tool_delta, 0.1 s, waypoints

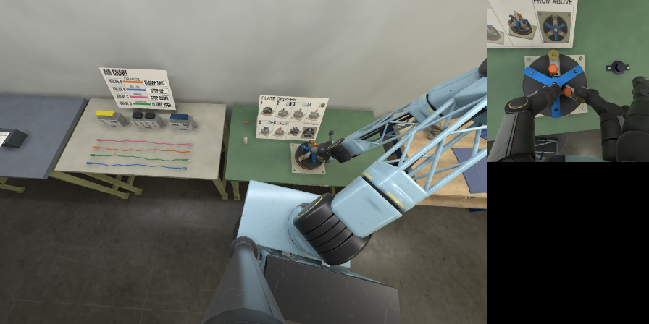R 462 909 448, 13 89 43, 99 -7 -16, 23, tips 0 -24 176, 30 116 163, 0 22 178, -30 116 164. Camera 1071, 0 92 38, 100 0 0

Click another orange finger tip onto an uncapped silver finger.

R504501488500501500491t500505500i500508494m500495500r500508493
